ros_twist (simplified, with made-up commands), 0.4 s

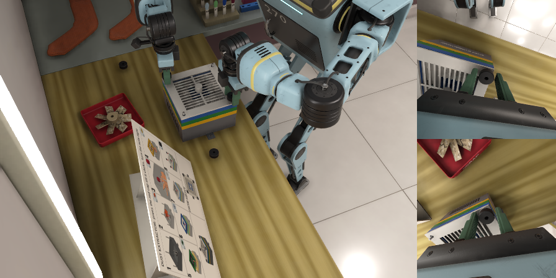R 479 -167 140, 0 -1 -100, -54 -84 0, 40. L 380 39 141, 0 -1 -100, 25 97 -1, 40. Base. Camera 1068 720 1240, -39 -44 -81, -76 65 0

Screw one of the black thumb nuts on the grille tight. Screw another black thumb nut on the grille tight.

right_twist: {linear: {x: 0.001, y: 0.000, z: 0.001}, angular: {x: 0.00, y: 0.02, z: 2.16}}
right_gripper: {position: 0.040}
left_twist: {linear: {x: 0.000, y: 0.000, z: 0.001}, angular: {x: 0.00, y: 0.03, z: 2.13}}
left_gripper: {position: 0.040}
cmd_vel: {linear: {x: 0.000, y: 0.000}, angular: {z: 0.000}}
